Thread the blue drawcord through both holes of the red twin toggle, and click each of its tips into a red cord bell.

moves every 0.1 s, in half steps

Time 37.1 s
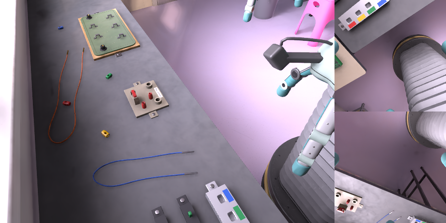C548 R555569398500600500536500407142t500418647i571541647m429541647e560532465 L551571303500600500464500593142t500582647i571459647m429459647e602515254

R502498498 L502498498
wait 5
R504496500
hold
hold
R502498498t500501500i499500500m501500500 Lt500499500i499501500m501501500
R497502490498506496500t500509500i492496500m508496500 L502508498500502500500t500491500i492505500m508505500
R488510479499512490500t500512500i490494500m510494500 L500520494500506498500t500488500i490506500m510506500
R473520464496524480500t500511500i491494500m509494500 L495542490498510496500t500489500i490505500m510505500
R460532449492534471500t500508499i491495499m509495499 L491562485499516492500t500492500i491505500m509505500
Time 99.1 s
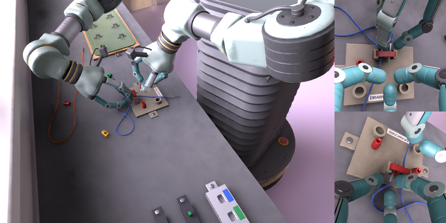C548 R458624378570571510524490403017t500481648i513508647m487508647e448568435 L473617383446584501429453553013t500514632i512492633m488493632e546552327

R494504498494494500500t500504499
R498502498496496500500t500504499
Rt500502499
hold
hold
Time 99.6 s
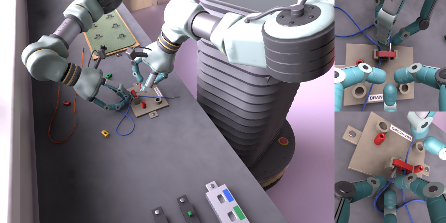C548 R457625377570571510526488404014t500485647i513508647m487508647e448568433 L473617383446584501429453552013t500514632i512492633m488493632e546552327

hold
hold
R502494504t500505500i496497500m505497500
hold
R502494506t500501500i499499500m501499500
Rt500504498i494497497m506497497
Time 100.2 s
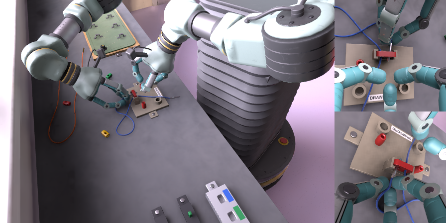C548 R457625377570571510526488404006t500489647i510506647m491505647e448568433 L473617383446584501429453553013t500514632i512492633m488493632e546552327

Rt500507497i490494495m509495495
R504496502t500509496i488493494m511493494
hold
Rm508495495
R508494501i492496495m507496496
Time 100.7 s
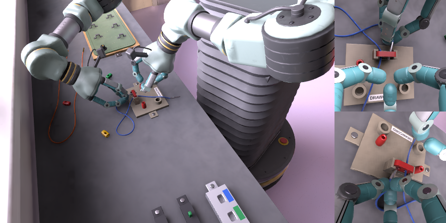C548 R457624378570571510526488404000t500492645i506503646m495503645e448568433 L473617383446584501429453553013t500514632i512492633m488493632e546552327

R514492503t500504498i494497496m504497497
R518492503t500502499i497499498m501499499
R520492504t500501500i498499499m501499500
R518492503
R516492503t500502499i496498498m502498499
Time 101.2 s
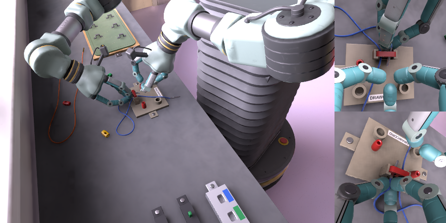C548 R459623378570571510526488404000t500491646i507504646m494504646e447569435 L473617383446584501429453553013t500514632i512492633m488493632e546552327

hold
Ri497498499
hold
hold
hold
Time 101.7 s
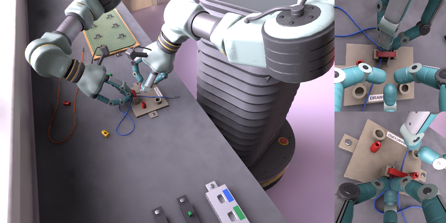C548 R460623378570571510526488404000t500491646i507504646m494504645e447569436 L473617382446584501429453552013t500514632i512492633m488493632e546552327

hold
Rt500501500i499499499m499500500
Rt500497501i503502500m496502501
Rt500495501i505503501m494503501
Rt500494501i506503501m494503501
Rt500493501m496502500
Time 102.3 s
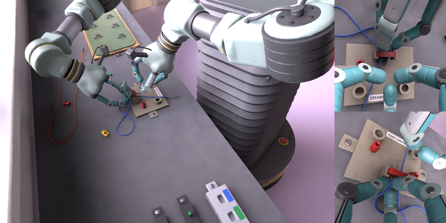C548 R460623378570571510526487404007t500489646i510506646m489506646e447569436 L473617382446584501429453552013t500514632i512492633m488493632e546552327

Rt500494501i505502500m498501500
R506498502t500495501i504501501
Ri504501501
R504498502t500496502i504501502
R500496500
